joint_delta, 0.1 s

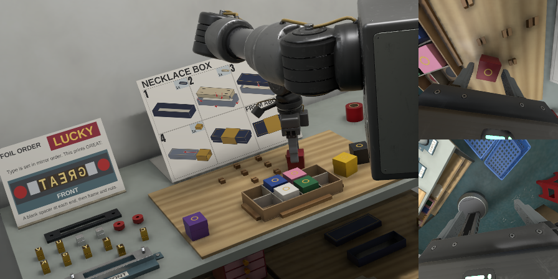R joints -31 134 41 115 -74 33 147, 445 -388 381, 0 0 -100, 0 -100 0, 110. L joints 88 39 -114 83 -65 1 46, 554 351 55, 0 0 -100, 100 2 0, 62. Torso joints 780. Base. Camera -1021 213 832, 89 20 -41, 15 -98 -16

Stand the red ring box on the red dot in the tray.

L500500500500500500500481 B500500500
